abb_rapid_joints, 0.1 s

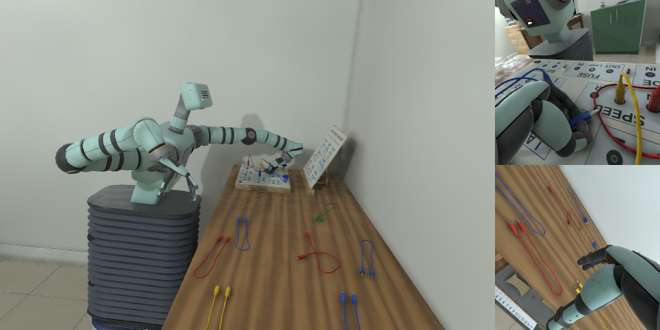R joints -62 56 98 122 132 -89 15, 244 -552 191, -1 -15 -99, 100 -1 -1, 81, tips 13 -10 103, 18 89 104, 3 90 105. L joints 105 50 -144 26 -99 165 -34, 524 451 28, -39 33 -86, 65 76 0, 1, tips 15 -27 90, 16 -44 91, 5 -37 57. Torso joints 119. Base. Camera 476 -1567 543, -3 97 -23, 100 5 7
T_ROB_R: MoveAbsJ [-61.5,56.0,98.4,122.0,131.7,-88.6,14.7], vmax, fine, tool0;
T_ROB_R: g_MoveTo 80.6;
T_ROB_R: Set_thumb [12.6,-10.4,103.3];
T_ROB_R: Set_index [17.8,89.0,104.3];
T_ROB_R: Set_middle [3.4,89.6,105.3];
T_ROB_L: MoveAbsJ [104.9,50.1,-144.2,25.8,-98.8,164.9,-33.7], vmax, fine, tool0;
T_ROB_L: g_MoveTo 1.1;
T_ROB_L: Set_thumb [15.0,-26.6,89.8];
T_ROB_L: Set_index [15.9,-44.0,91.3];
T_ROB_L: Set_middle [5.1,-36.5,57.4];
Set_torso [119.5];
Set_base [0.0,0.0,0.0];

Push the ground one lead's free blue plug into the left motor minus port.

T_ROB_R: MoveAbsJ [-61.5,56.0,98.5,122.0,131.7,-88.6,14.7], vmax, fine, tool0;
T_ROB_L: MoveAbsJ [105.4,50.9,-142.4,27.7,-98.3,162.3,-30.7], vmax, fine, tool0;
T_ROB_L: g_MoveTo 0.0;
T_ROB_L: Set_thumb [17.9,-46.7,78.3];
T_ROB_L: Set_index [21.1,-24.7,75.7];
T_ROB_L: Set_middle [5.1,-36.5,55.3];
Set_base [0.0,0.1,0.0];
